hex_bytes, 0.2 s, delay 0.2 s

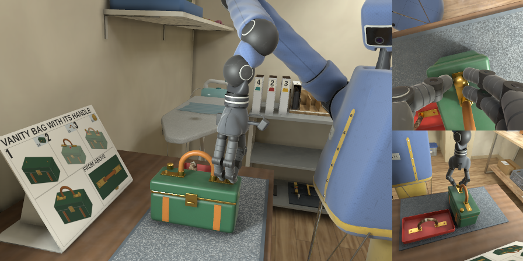R 107 333 791, 0 100 -1, -50 -1 -86, 15, tips 0 -19 176, 15 17 177, -15 19 178. Camera 496, 1 27 96, 100 -5 0

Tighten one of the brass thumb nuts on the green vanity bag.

7F58078068077FF34EE388008118008007EC8008007EA800
